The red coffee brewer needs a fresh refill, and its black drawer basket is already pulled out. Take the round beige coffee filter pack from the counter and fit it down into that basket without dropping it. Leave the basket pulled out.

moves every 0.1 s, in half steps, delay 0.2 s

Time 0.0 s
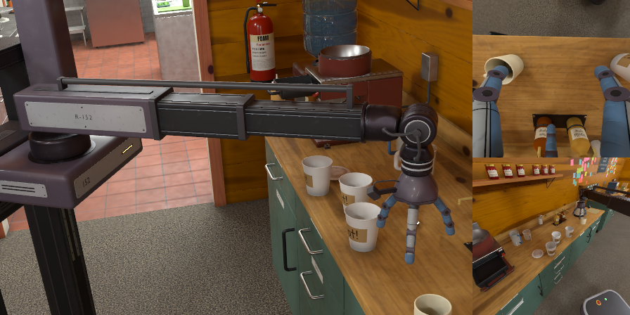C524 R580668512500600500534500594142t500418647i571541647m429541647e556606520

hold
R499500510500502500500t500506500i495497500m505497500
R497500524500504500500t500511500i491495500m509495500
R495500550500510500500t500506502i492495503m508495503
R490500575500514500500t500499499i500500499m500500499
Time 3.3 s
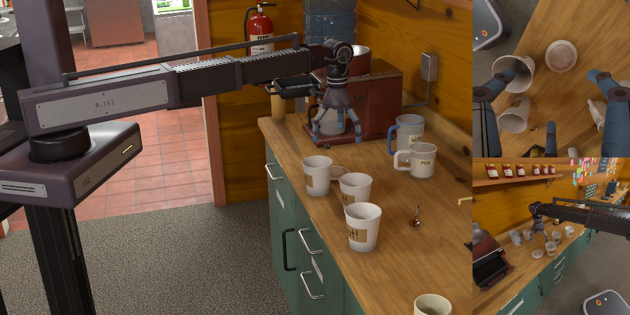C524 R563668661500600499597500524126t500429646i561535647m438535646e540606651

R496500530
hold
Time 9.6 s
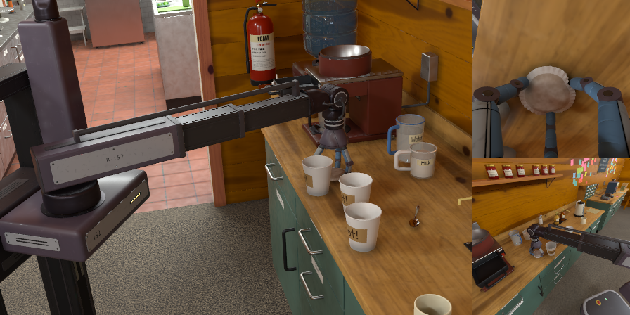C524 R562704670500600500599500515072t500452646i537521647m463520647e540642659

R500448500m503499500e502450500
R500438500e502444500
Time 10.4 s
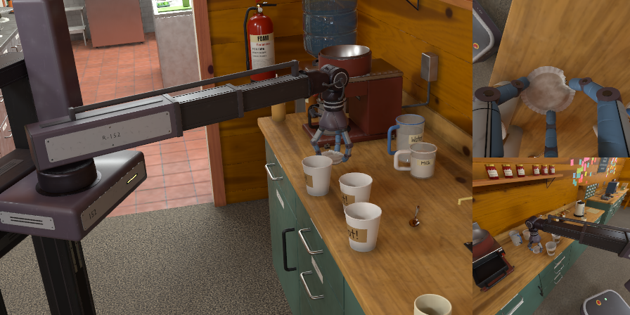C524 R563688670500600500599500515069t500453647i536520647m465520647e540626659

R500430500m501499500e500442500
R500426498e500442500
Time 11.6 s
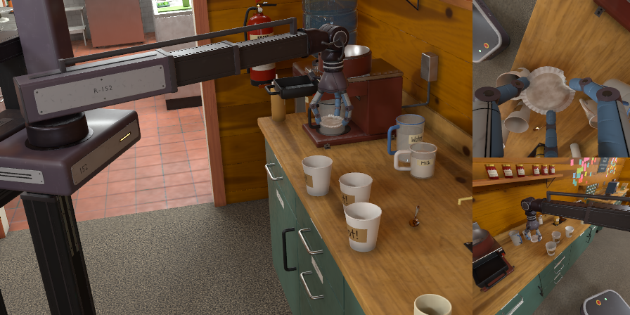C524 R563658670500600500599500515070t500453647i536520647m464520647e540596659

R500432500e500442500
R500440500e500442500
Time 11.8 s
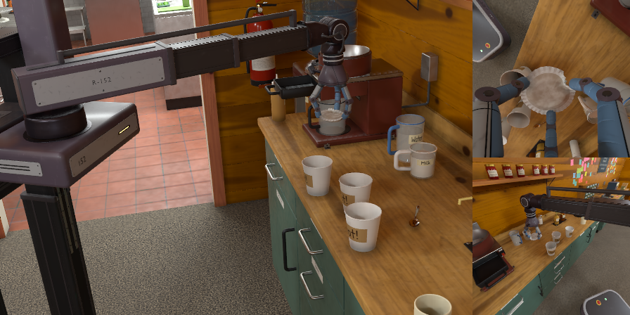C524 R563653670500600500599500515070t500453647i536520647m464520647e540591659

R500452500e500454500
R500470500e500470500
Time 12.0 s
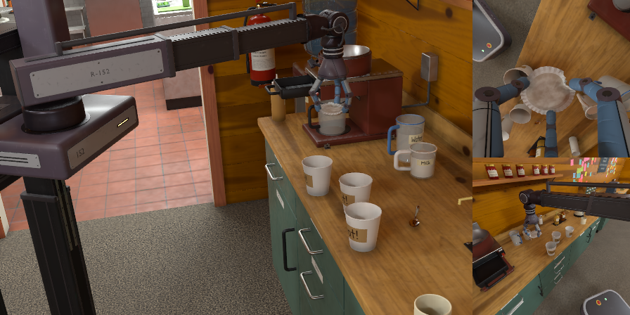C524 R563649670500600500599500515070t500453647i536520647m464520647e540586659

hold
hold
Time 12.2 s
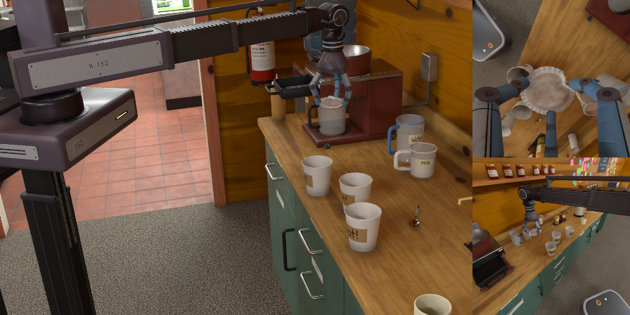C524 R563643670500600500599500515070t500453647i536520647m464520647e540582659

hold
R495500512
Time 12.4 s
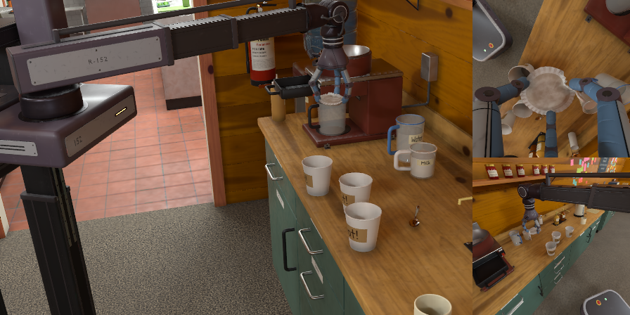C524 R563642670500600500599500515070t500453647i536520647m464520647e540580659

R492498531
R483498559
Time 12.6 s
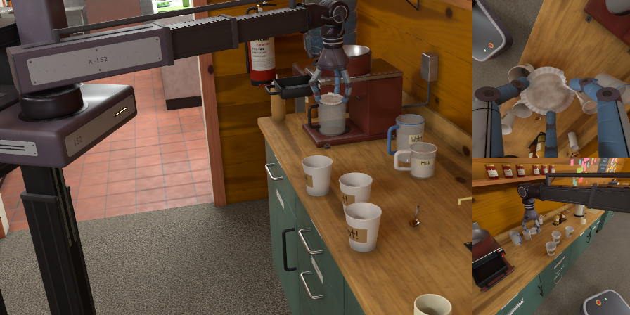C524 R563642670500600500599500515070t500453647i536520647m464520647e540580659

R479498581
R472500606
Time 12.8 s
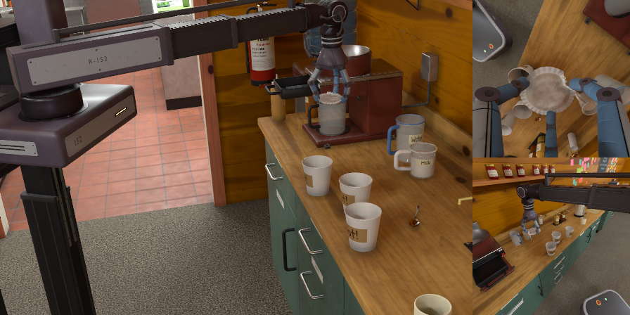C524 R562642673500600500599500515070t500453647i536520647m464520647e539580661

R467500622
R464500632
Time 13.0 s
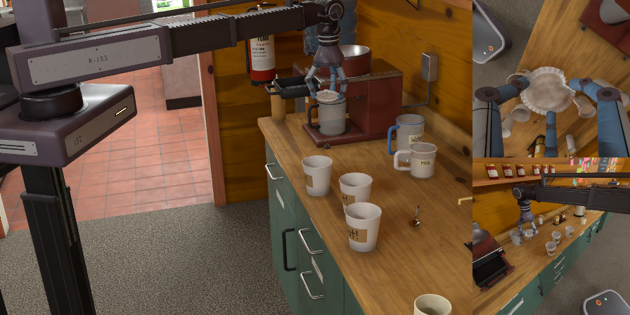C524 R560641680500600500599500515070t500453647i536520647m464520647e538580666

R462500634
R462500636
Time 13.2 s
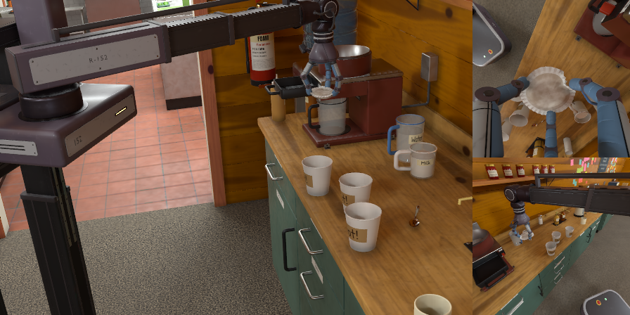C524 R557641691500600500599500515070t500453647i536520647m464520647e536580675

R464500636
R464500636
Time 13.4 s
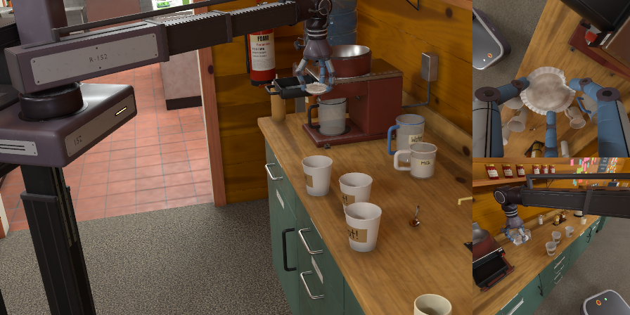C524 R554641702500600500599500515070t500453647i536520647m464520647e534580685

R464500634
R464500634
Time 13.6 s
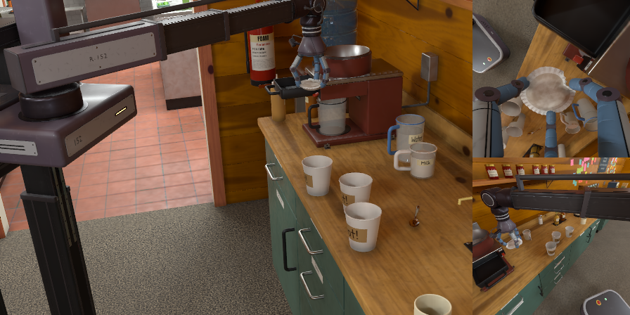C524 R551641714500600500599500515070t500453647i536520647m464520647e532580696

R464500632
R469500618
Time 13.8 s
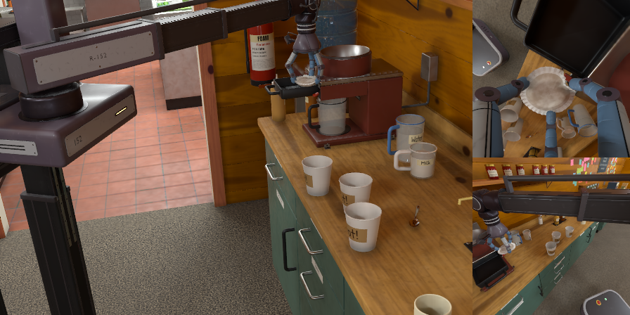C524 R548641725500600500599500515070t500453647i536520647m464520647e530580706

R474500596
R482500567
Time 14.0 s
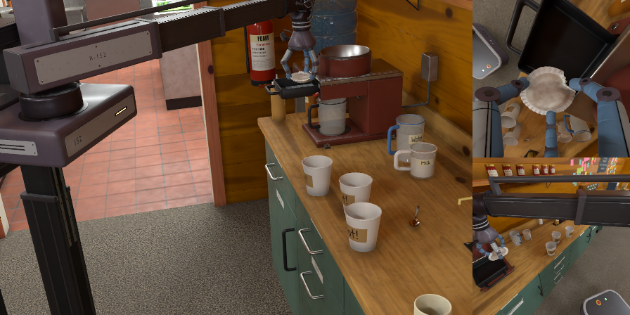C524 R545641736500600500599500515070t500453647i536520647m464520647e528580716

R486500543
R493500522
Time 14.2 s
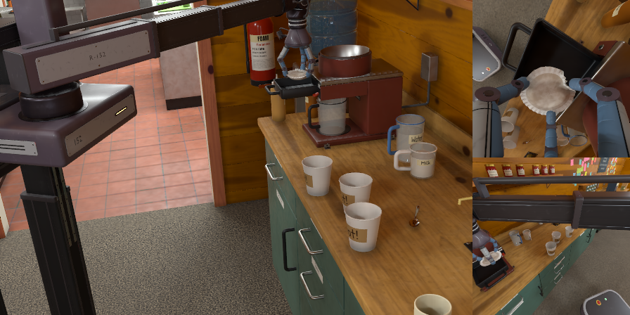C524 R543642744500600500599500515070t500453647i536520647m464520647e526580725

hold
hold
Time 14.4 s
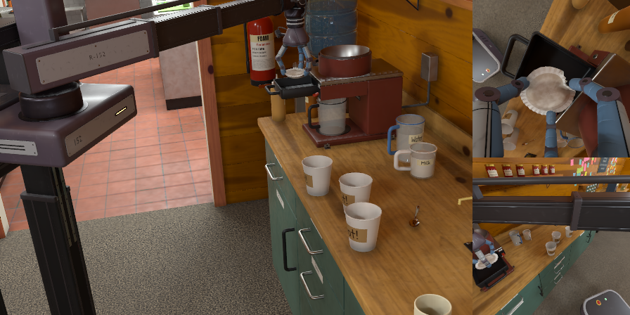C524 R542641747500600500599500515070t500453647i536520647m464520647e525580729

hold
hold
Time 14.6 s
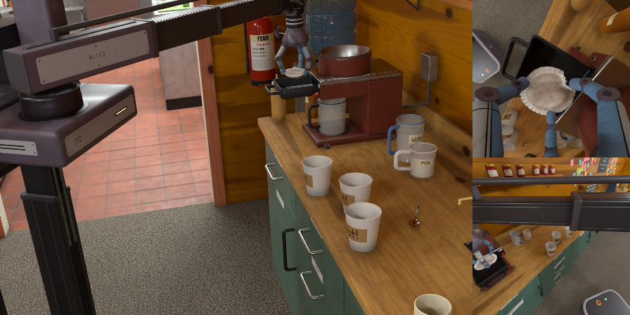C524 R542641748500600500599500515070t500453647i536520647m464520647e525580730

R500510498e502510500
R500526498e502528500
R500546498e502544500
R500562500e502554502
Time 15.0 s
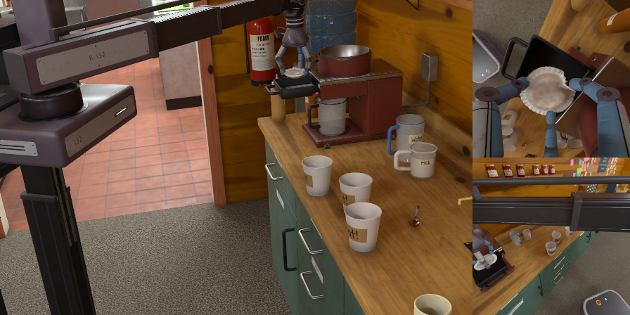C524 R542642748500600500599500515070t500453647i536520647m464520647e525580730

R500568500e502558502
R500566500e502558502
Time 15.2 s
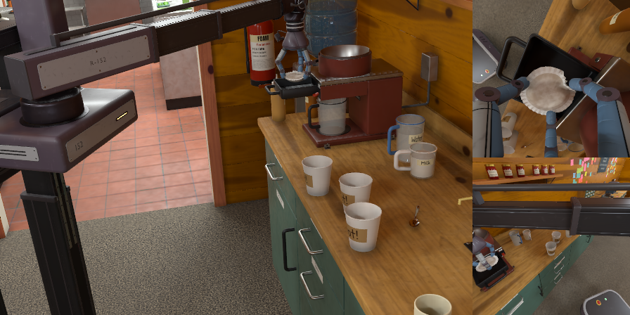C524 R542645748500600500599500515070t500453647i536520647m464520647e525583730

R500556500e502556502
R500538500e502538502
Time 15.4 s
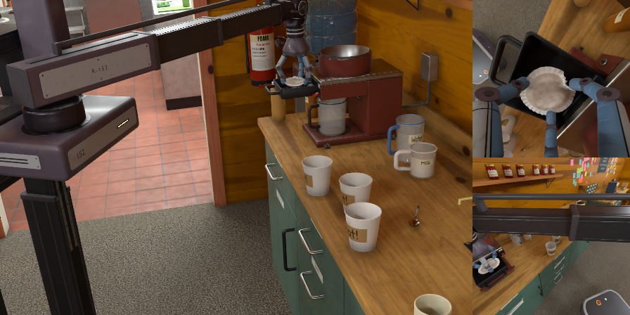C524 R542651748500600500599500515070t500453647i536520647m464520647e525588730

hold
hold
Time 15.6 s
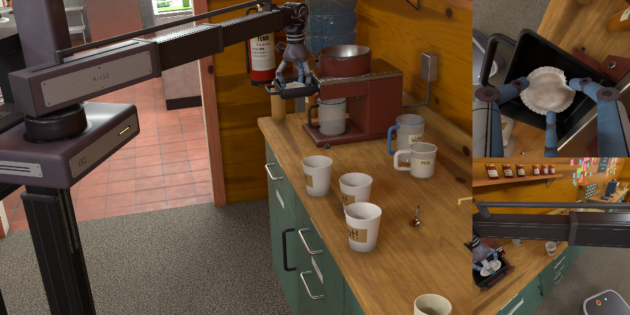C524 R542656748500600500599500515070t500453647i536520647m464520647e525593730

Ri498499500
hold
